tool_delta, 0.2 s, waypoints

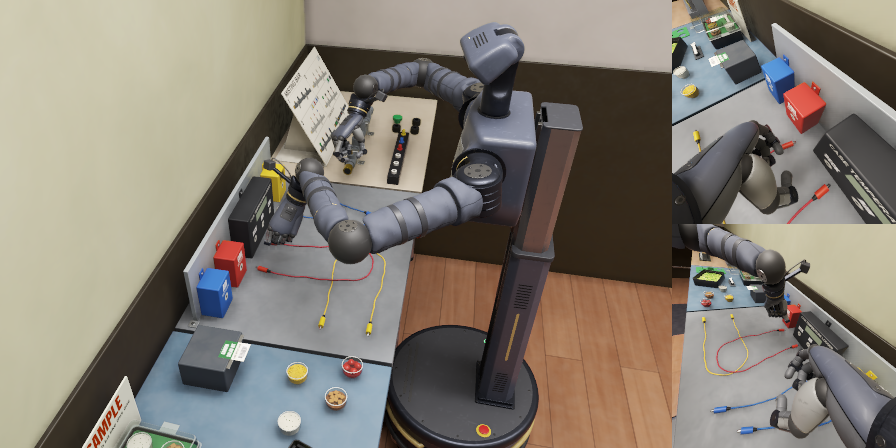R 50 931 1513, 22 91 -34, -84 0 -54, 14, tips 17 26 107, 17 68 107, 6 44 74, -10 40 66, -21 39 60. L -169 1023 1287, -26 87 42, 37 -32 87, 15, tips 17 -26 106, 17 -68 108, 6 -44 74, -10 -40 66, -21 -39 60. Base. Camera 1985, 0 61 79, 100 0 0

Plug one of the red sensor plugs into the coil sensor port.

R500500500500500500501t500500499i500500500m500500500r500500500l501500500 L508484491516501508499t500500500i499500500m500500499r500500500l501500500 B500500500
